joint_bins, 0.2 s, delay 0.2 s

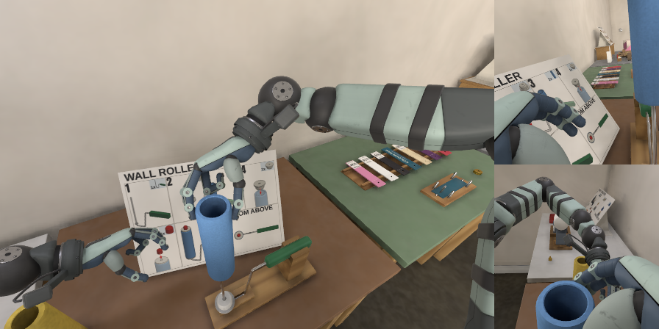R joints 145 27 41 98 -35 -66 -2, 346 -9 371, -67 16 -72, 22 98 1, 45, tips 13 10 104, 20 68 105, 5 68 105, -8 36 47. L joints 144 75 29 130 8 -25 -49, 381 124 209, -26 -69 -68, -77 57 -29, 49, tips 13 -8 105, 20 -70 105, 5 -70 106, -8 -34 55. Torso joints 682. Base. Head -11 39. Camera 137 -16 626, 76 -15 -63, -20 -98 0

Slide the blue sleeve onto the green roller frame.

122 120 112 139 129 144 104 97 128 128 128 128 128 128 128 128 128 128 128 128 128 128 128 128 128 128 128 155 128 128 128 128 128 128 128 128 128 128 128 128 128 128 128 128 128 128
